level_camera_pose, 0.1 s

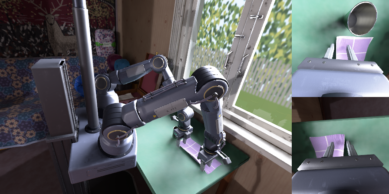R 355 648 521, 8 100 5, -86 9 -51, 41. L 261 648 681, 8 100 5, 86 -9 51, 40. Base. Camera 669, 3 45 89, 100 -6 0
R589662380508600505414509449041 L565662420508600505586491551040 B500500500

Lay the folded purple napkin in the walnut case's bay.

R589663380510599506415511449041 L566663421510599506585488551040
